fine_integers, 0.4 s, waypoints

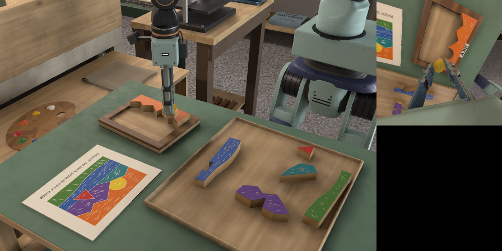R 504 -257 90, 0 1 -100, -81 -59 -1, 34. Base. Camera 1167 304 601, -66 -50 -56, -60 80 0
50360,-25684,9039,-27901,14184,121,3397,0,0,0

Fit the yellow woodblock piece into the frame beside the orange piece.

48600,-29210,7923,-26525,16786,50,2433,3,1,0
